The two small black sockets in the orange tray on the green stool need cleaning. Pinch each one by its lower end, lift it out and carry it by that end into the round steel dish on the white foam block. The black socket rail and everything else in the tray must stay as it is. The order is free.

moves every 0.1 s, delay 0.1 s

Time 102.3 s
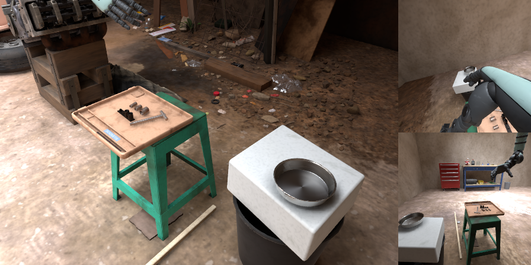C538 R455575503571562533544498410096t515488623i526605624m505606625r484606622l460602603e326528506

hold
Rm500498500
Rm500481499r501490501l500498501
Rm500456485r504458494l505476507
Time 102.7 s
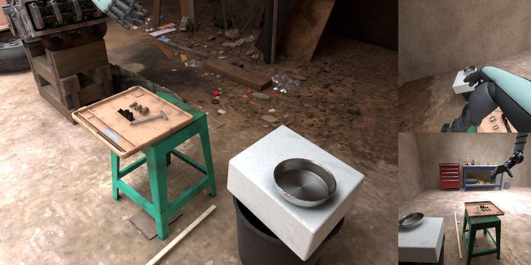C538 R455575503571562533544498410096t515488623i526605624m505604625r484606622l460602603e326528506

Rm500446462r505437467l511447495
Ri500499500m500460457r503451447l512441467
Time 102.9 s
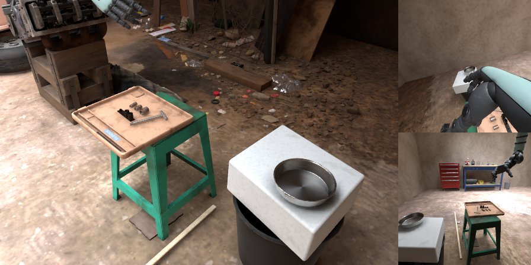C538 R455575503571562533544498410085t515488623i526605624m505571616r487575620l464586609e326528506

Rm500484470r501479455l507464454
Rm500496488l501491467
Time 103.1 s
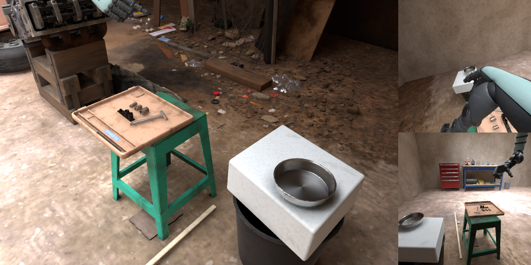C538 R455575503571562533544499410072t515488623i526604625m505545585r489540579l473539585e326528506

Ri500501500m500499494r500500493l499502486
Ri500499501m500500496l500501494
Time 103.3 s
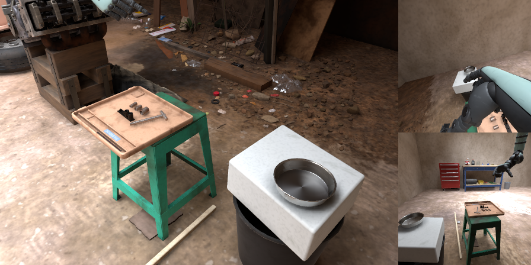C538 R455575503571562533543499410071t515488623i526604624m505544578r489539568l473537564e326528506

R495501496499500502500t500503501i499492501m500500497
R488502488498499505500t500507501i499488501
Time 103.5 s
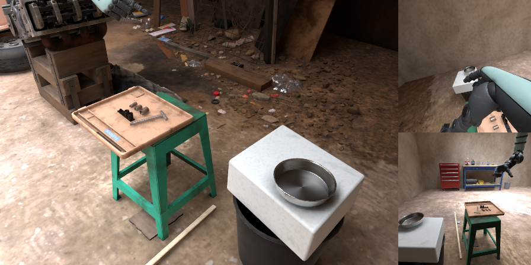C538 R455575503571562533544498410071t515488623i526604625m505544575r489540566l473538561e326528506

R480503481497498508500t500510501i499488500
R475504478496498510500t500511501i499490500
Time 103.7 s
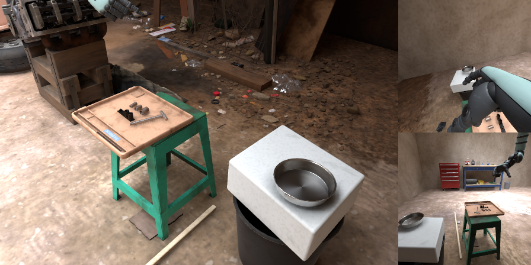C538 R451576499568566533544499410061t515493624i525594626m505543575r489540566l473538560e324527509

R474504476495499510500t500510500i499490500
R475504476495499510500t500510500i499490500
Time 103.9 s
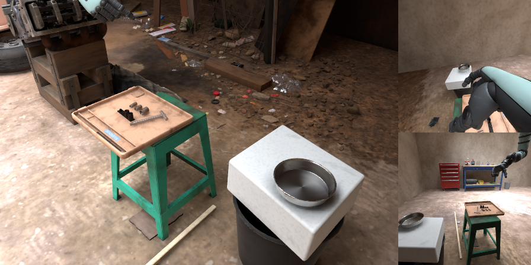C538 R445577494562572531546500411051t515500625i524588626m505543575r489540566l473538560e320526515

R475504476496498511500t500511500i499490500
R475504476496498511500t500511500i499489500
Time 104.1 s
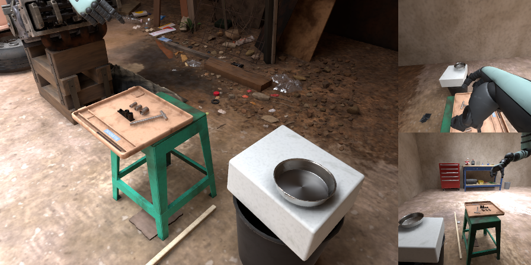C538 R439579489556578529547500412041t515506625i524581626m505543575r489540566l473538560e320525524

R475504476496498510500t500510500i499489500
R475505476496498510500t500509500i500495500
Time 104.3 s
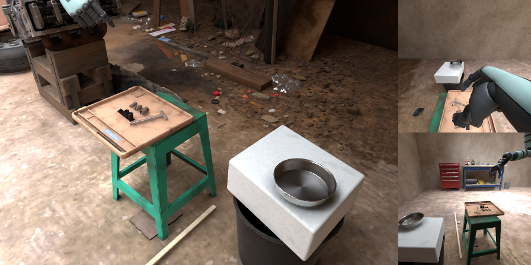C538 R433580484549583528548501412031t515513625i523574626m505543575r489540566l473538560e323524533

R477504477496499510500t500508500i500495500
R481503480497499508500i500498500
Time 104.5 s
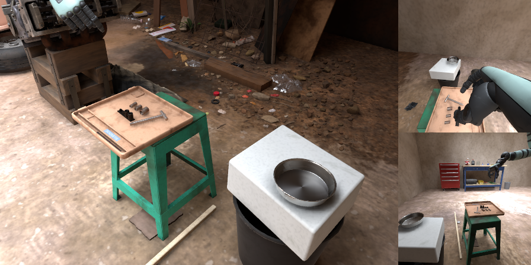C538 R428581478542587526549502413023t515519625i523570626m505543575r489540566l473538560e329524541

R487502487498499505500t501511498i499485496m500500498r500501499l500500499
Rt500501500i500499500m500500499r500501500
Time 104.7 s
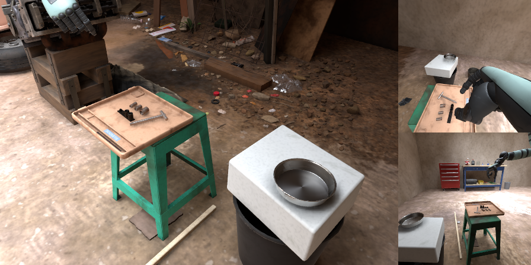C538 R423582474537590524549503413018t515522625i522568626m505543575r489540566l473538560e334525545

R499500500500500501500t499501500
R500500500m500500501
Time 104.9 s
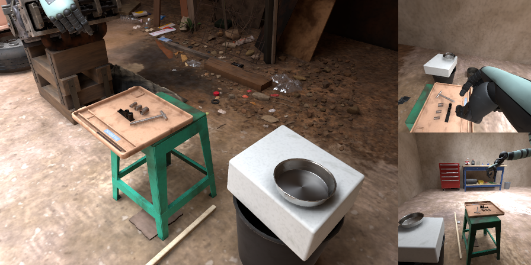C538 R423582474536590524550503413013t516525624i522563625m505543573r489540566l473538559e336525545

Rl500500501
B500501498
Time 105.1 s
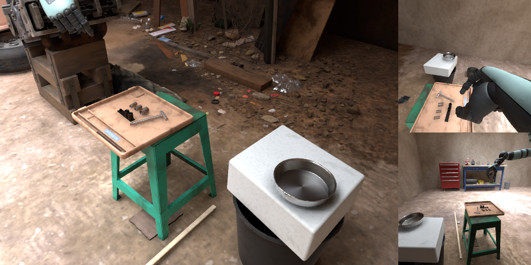C538 R423582474535590524550503413016t515525624i522567626m505543574r489541566l473538559e336525545

B499504493
B497508486
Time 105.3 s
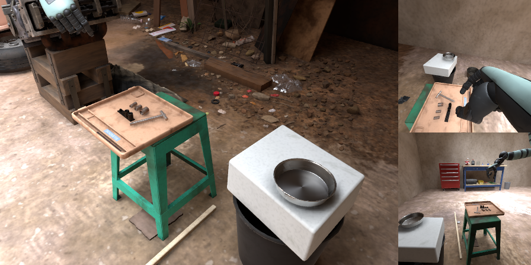C538 R423582474536590524549503413016t515525624i522567626m505543574r489541566l473538560e336525545

B496512479
B496516472
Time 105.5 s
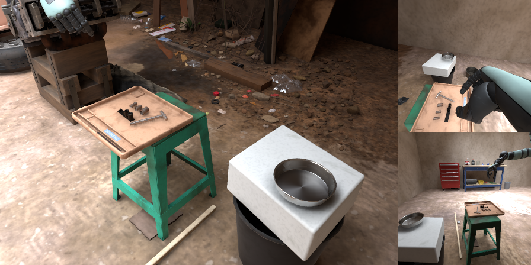C538 R423582474536590523547503412016t515525624i522567626m505543574r489541566l473538560e338525547

B495519466
B494523460
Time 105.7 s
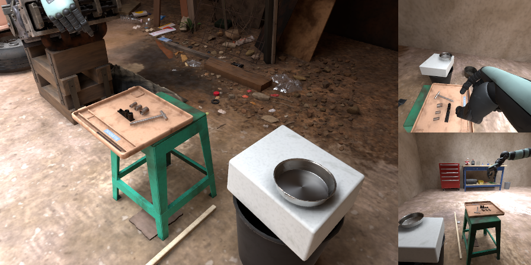C538 R423582475537590521543503410016t515525624i522567626m505543574r489541566l473538560e341525551

B493526454
B492529449
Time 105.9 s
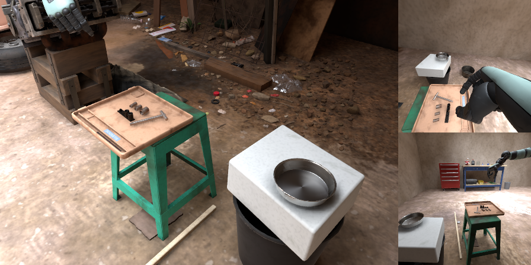C538 R423582475539590519537503407016t515525624i522567626m505543574r489541566l473538560e346525556

B492532444
B491535439
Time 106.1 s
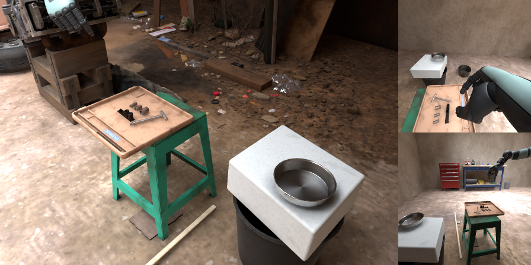C538 R423582476540590516529503404016t515525624i522567626m505543574r489541566l473538560e353525563

B491537434
B491539430
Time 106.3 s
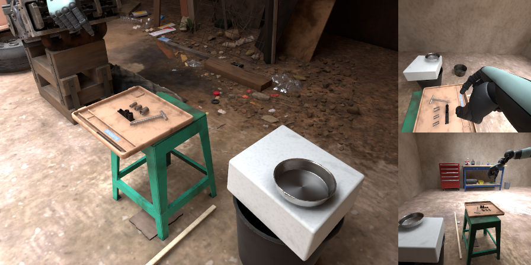C538 R424582477541590512520503402016t515525624i522567626m505543574r489541566l473538560e362525570

B490541427
B489543424
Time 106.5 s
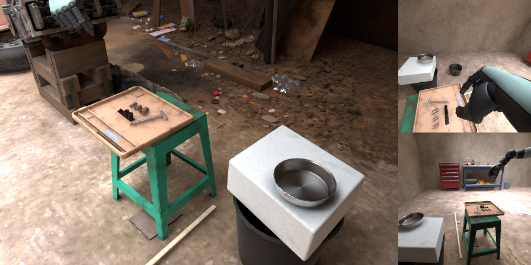C538 R424582478542590507509503400016t515525624i522567626m505543574r489541566l473538560e372525577

B489545422
B490546420
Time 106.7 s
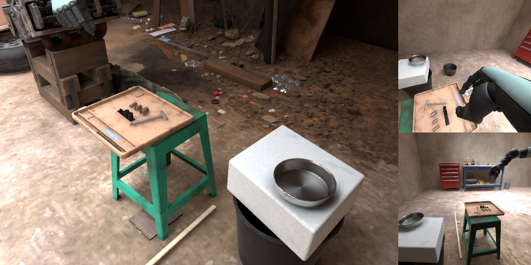C538 R425582479543590502497504400016t515525624i522567626m505543574r489541566l473538560e385525584

B490547418
B489547417
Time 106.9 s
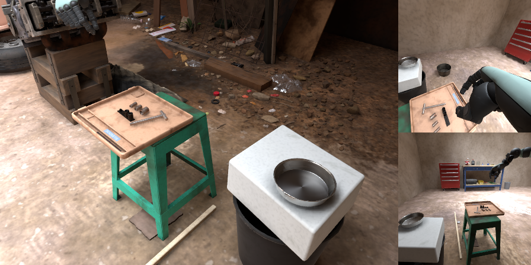C538 R426582480543590497485504401016t515525624i522567626m505543574r489541566l473538560e399525589

B489547417
B489547417
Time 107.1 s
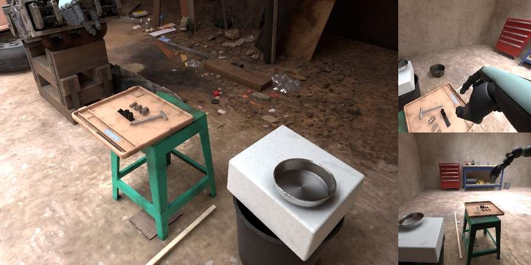C538 R427582481542590491472504404016t515525624i522567626m505543574r489541566l473538560e415525592

B489547418
B490546419
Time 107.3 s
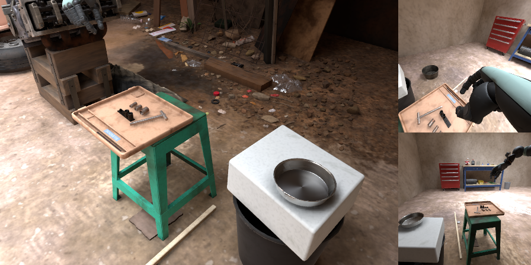C538 R428582481541590486460504408016t515525624i522567626m505543574r489541566l473538560e430525593

B490545421
B490544423
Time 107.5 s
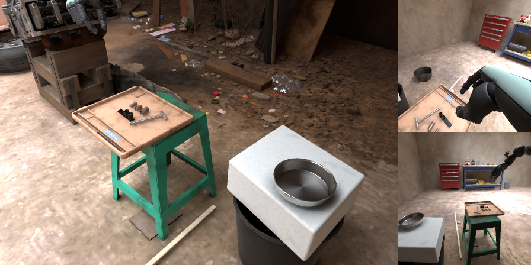C538 R430582482539590481449504414016t515525624i522567626m505543574r489541566l473538560e445525592

B490542426
B490540430
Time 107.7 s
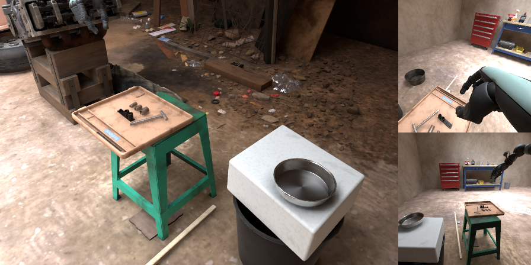C538 R431582482536590476439504421016t515525624i522567626m505543574r489541566l473538560e460525590

B490538434
B491535438
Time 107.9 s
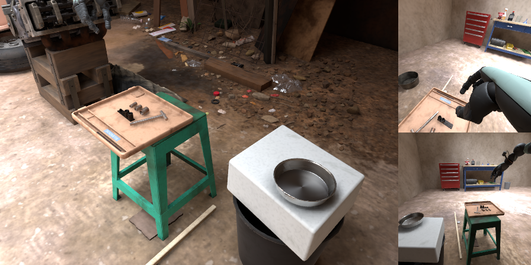C538 R432582482533590473431503428016t515525624i522567626m505543574r489541566l473538560e473525586

B492532442
B493529447
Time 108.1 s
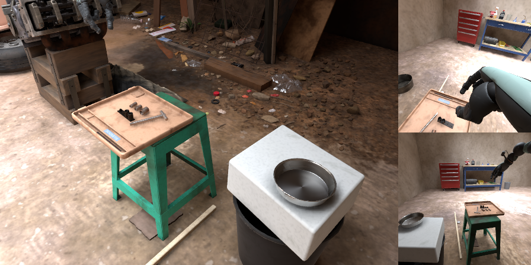C538 R433582482530590470424504435016t515525624i522567626m505543574r489541566l473538560e484525582

B493527453
B494524459
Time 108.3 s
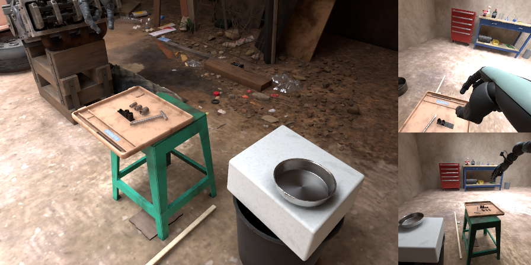C538 R434582482528590467419503441016t515525624i522567626m505543574r489541566l473538560e492525577

B494520465
B495516471
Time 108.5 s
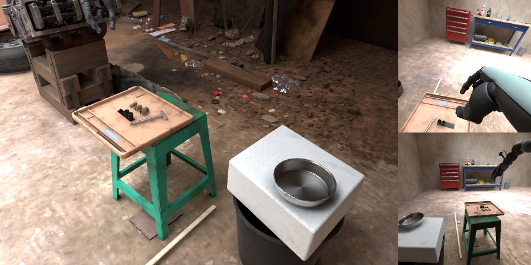C538 R434582482526590466416504446016t515525624i522567626m505543574r489541566l473538560e499525573

B496508477
B497501484
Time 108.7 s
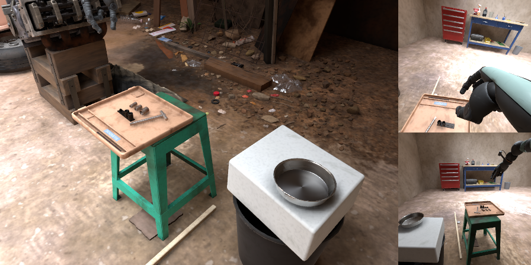C538 R435582482524590465414504449016t515525624i522567626m505543574r489541566l473538560e504525570

B498498491
hold
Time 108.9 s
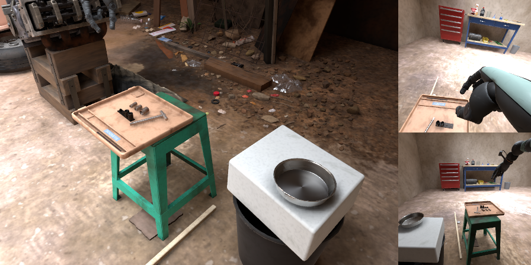C538 R433582483523590464413503451016t515525624i522567626m505543574r489541566l473538560e505525569

hold
hold
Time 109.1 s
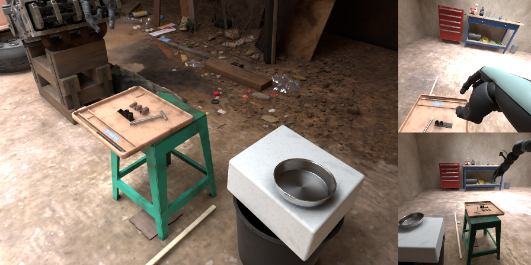C538 R433582484523590464413503451016t515525624i522567626m505543574r489541566l473538560e505525570

hold
hold
hold
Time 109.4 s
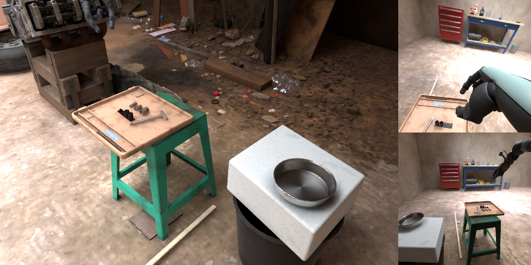C538 R433582484523590464413503451016t515525624i522567626m505543574r489541566l473538560e505525570

R500504500e500504500
R500509500e500509500
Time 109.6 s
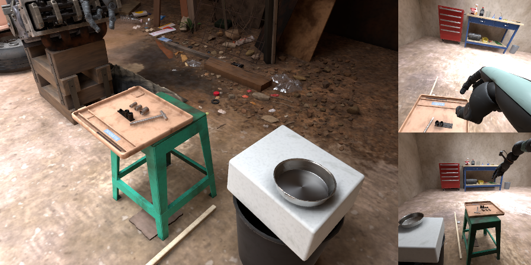C538 R433582484523590464413503451016t515525624i522567626m505543574r489541566l473538560e505526570

R500514500e500515500
R500519500e500519500
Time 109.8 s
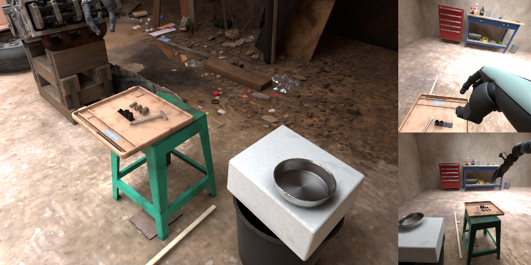C538 R433585484523590464413503451016t515525624i522567626m505543574r489541566l473538560e505527570

R500524500e500521500
R500526500e499521501
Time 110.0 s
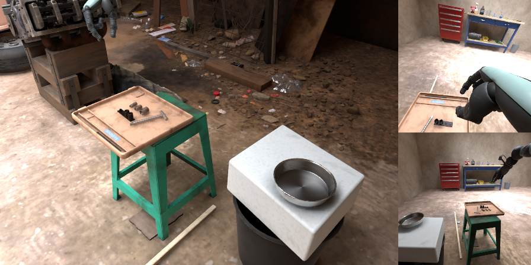C538 R433589484524590464413503451016t515525624i522567626m505543574r489541566l473538560e505531570

R500524500e499521501
R500521500e500521500
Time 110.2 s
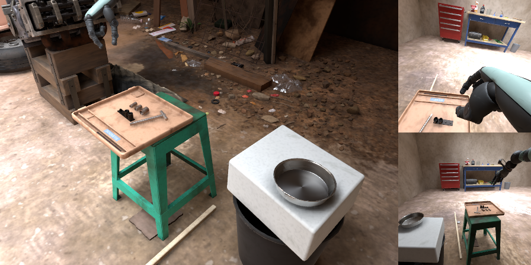C538 R433595484524590464413503452016t515525624i522567626m505543574r489541566l473538560e505536570

R500520500e500521500
R500520500e500521500
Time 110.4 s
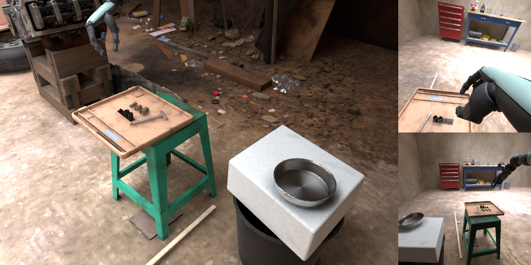C538 R433600484523590464413503451016t515525624i522567626m505543574r489541566l473538560e505540570

R500521500e500521500
R500521500e500521500
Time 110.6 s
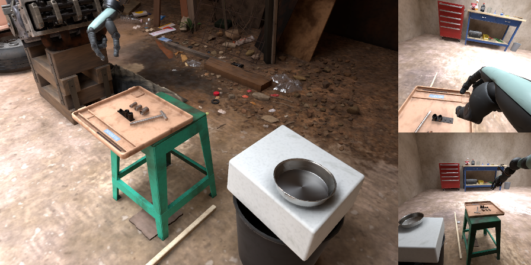C538 R433605484523590464413503451016t515525624i522567626m505543574r489541566l473538560e505545570

R500519500e500521500
R500521500e500521500
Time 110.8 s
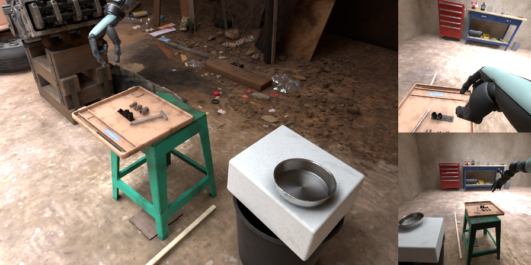C538 R433609484523590464413503451016t515525624i522567626m505543574r489541566l473538560e505550570

R500522500e500521500
R500520500e500521500
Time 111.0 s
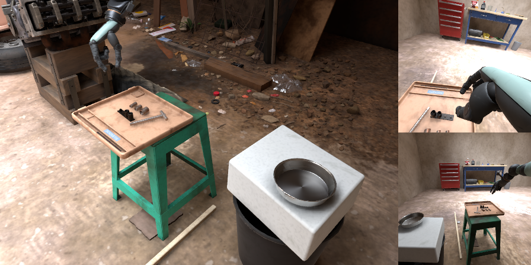C538 R433614484524590464413503451016t515525624i522567626m505543574r489541566l473538560e505554570

R500519500e500520500
R500520500e500520500
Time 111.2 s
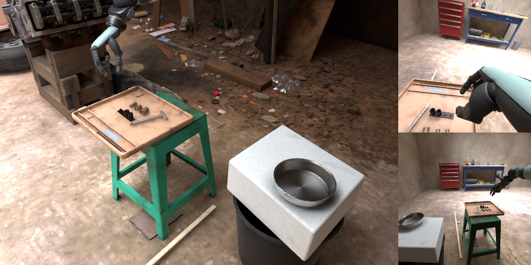C538 R433618483523590464413503451016t515525624i522567626m505543574r489541566l473538560e505559570

R500521500e500520500
R500520500e500520500
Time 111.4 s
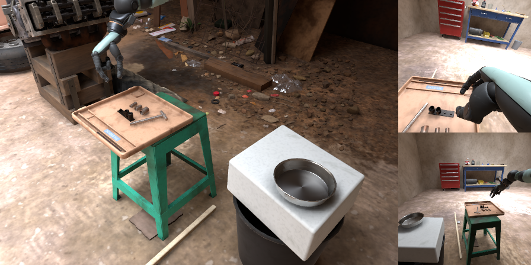C538 R433623484523590464413503451016t515525624i522567626m505543574r489541566l473538560e505564570

R500518500e501520500
R500515500e501520500
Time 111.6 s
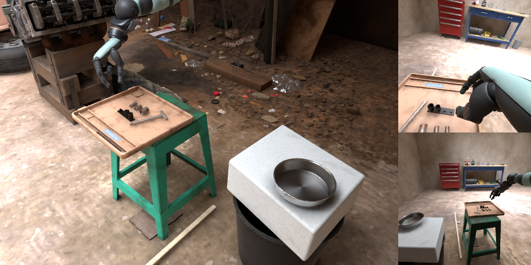C538 R433627484523590464413503451016t515525624i522567626m505543574r489541566l473538560e505568570

R500510500e501516500
R500504500
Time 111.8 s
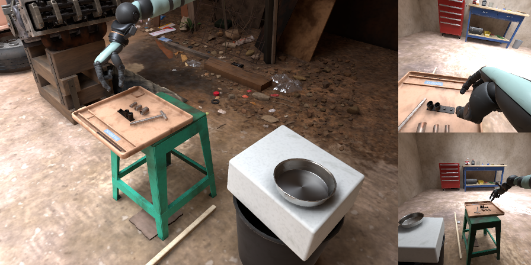C538 R433630484523590464413503451016t515525624i522567626m505543574r489541566l473538560e505573570

hold
hold
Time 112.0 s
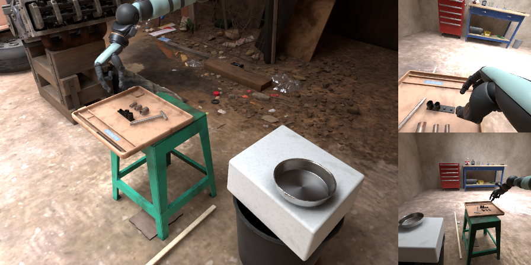C538 R433631484523590464413503451016t515525624i522567626m505543574r489541566l473538560e505574570

hold
hold
R504507495
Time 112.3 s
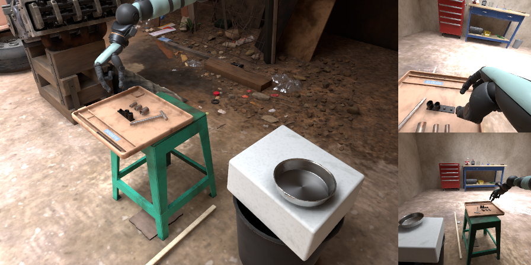C538 R433631484523590464413503451016t515525624i522567626m505543574r489541566l473538560e505574570

R508513489500499500500
R511518485
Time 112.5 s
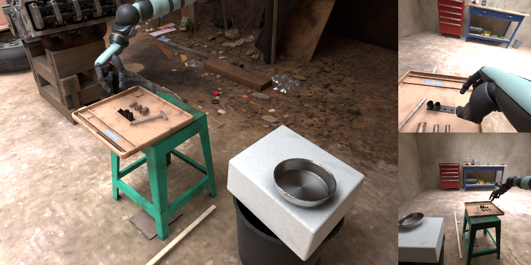C538 R434632482524590464413503452016t515525624i522567626m505543574r489541566l473538560e504574571

R513521481500499501500
R514523481500498501500
